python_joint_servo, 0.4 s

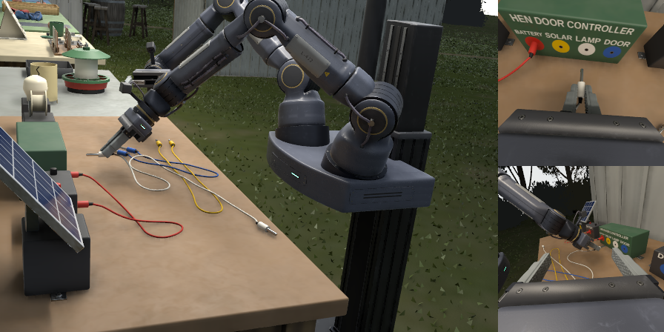R joints 48 40 9 86 56 87 49, 489 -316 188, 36 93 -7, 93 -36 -8, 110. L joints -40 68 -10 76 102 -31 99, 636 -94 65, 70 2 -71, 2 -100 0, 13. Torso joints 511. Base. Camera 858 1315 502, -38 -87 -30, -92 37 9
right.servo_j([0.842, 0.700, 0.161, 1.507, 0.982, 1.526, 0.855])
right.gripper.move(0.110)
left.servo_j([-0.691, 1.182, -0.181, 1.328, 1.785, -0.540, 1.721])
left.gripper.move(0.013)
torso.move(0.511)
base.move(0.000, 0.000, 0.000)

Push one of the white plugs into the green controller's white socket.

right.servo_j([0.842, 0.700, 0.161, 1.508, 0.982, 1.527, 0.854])
left.servo_j([-0.639, 1.238, -0.159, 1.231, 1.792, -0.518, 1.651])
left.gripper.move(0.000)
